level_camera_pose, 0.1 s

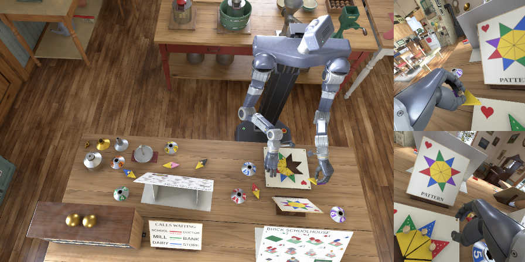R 445 1573 604, 17 96 -23, -31 -16 -93, 33, tips 15 23 124, 24 70 125, 7 71 125, -10 41 65, -21 40 58. L 694 1563 550, -16 94 -31, -47 20 86, 7, tips 16 -35 124, 24 -56 125, 6 -57 125, -10 -42 56, -22 -42 51. Base. Camera 1664, -1 87 49, 100 1 0
R611893401517596477469484407033t500500500i500500500m500500500r500500500l500500500 L674891388484594469453520586007t500500500i500500500m500500500r500500500l500500500 B500500500

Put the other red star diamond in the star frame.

R605893396522595478483482403032l500500501 L664891396484595471456519588000t500489497i499504499m500505498r500499500
